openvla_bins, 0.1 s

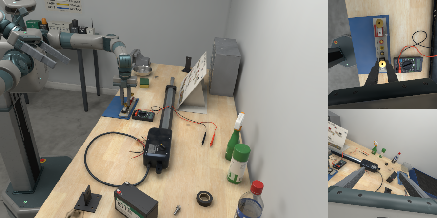R -387 -174 951, 82 54 16, 1 26 -96, 128. L -223 -35 1502, -6 86 52, 100 8 -3, 24. Base. Camera 1721, 6 -86 -51

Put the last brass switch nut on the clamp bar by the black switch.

128 128 128 128 128 128 255 128 128 128 125 165 150 27 128 128 128
